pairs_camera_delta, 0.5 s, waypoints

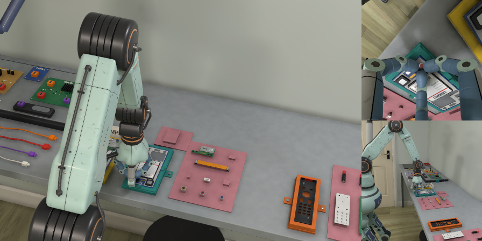R -135 164 1558, -4 78 63, 0 -63 78, 9, tips 0 -14 132, 11 6 132, -10 6 133. Base. Camera 1989, 4 -77 -63

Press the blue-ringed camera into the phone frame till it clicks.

position x=+67 y=-10 z=-27 rotation rx=+0.0 ry=+2.5 rz=+2.1 grip=+24 thumb thumb_x=+0 thumb_y=-11 thumb_z=+0 index index_x=+10 index_y=+6 index_z=+0 middle middle_x=-10 middle_y=+6 middle_z=+0
